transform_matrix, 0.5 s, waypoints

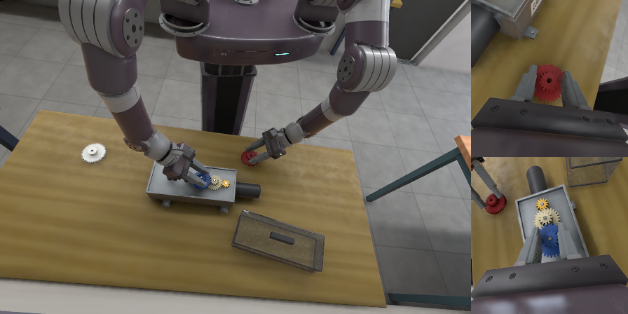R 384 -184 92, 26 64 -72, 92 -38 -1, 30. L 292 9 28, -1 -72 -70, -100 0 1, 43. Base. Camera 674 -219 737, -46 20 -86, 19 97 12
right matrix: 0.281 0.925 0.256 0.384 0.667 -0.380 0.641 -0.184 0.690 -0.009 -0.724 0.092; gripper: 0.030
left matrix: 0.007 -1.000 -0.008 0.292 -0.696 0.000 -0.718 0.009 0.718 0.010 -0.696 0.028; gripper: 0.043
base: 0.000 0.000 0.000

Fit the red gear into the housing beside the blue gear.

right matrix: 0.286 0.922 0.262 0.383 0.665 -0.388 0.638 -0.184 0.690 -0.009 -0.724 0.092; gripper: 0.041
left matrix: 0.006 -1.000 -0.006 0.292 -0.697 0.001 -0.717 0.009 0.717 0.008 -0.697 0.028; gripper: 0.000
